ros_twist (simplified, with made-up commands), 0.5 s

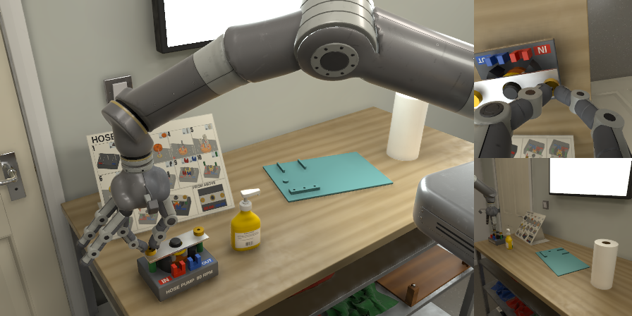R 456 560 954, 0 0 -100, 7 100 0, 1, tips 0 -13 177, 30 124 157, 0 11 179, -30 125 156. Base. Camera -308 716 1535, 80 -38 -46, -44 -90 -1

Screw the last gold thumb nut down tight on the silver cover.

twist: {linear: {x: 0.003, y: -0.003, z: -0.002}, angular: {x: 0.00, y: 0.00, z: -2.05}}
gripper: {position: 0.000}
thumb: {thumb_x: 0.000, thumb_y: 0.025, thumb_z: -0.013}
index: {index_x: 0.000, index_y: -0.027, index_z: 0.022}
middle: {middle_x: 0.000, middle_y: -0.040, middle_z: -0.021}
ring: {ring_x: 0.000, ring_y: -0.027, ring_z: 0.022}
cmd_vel: {linear: {x: 0.000, y: 0.000}, angular: {z: 0.000}}
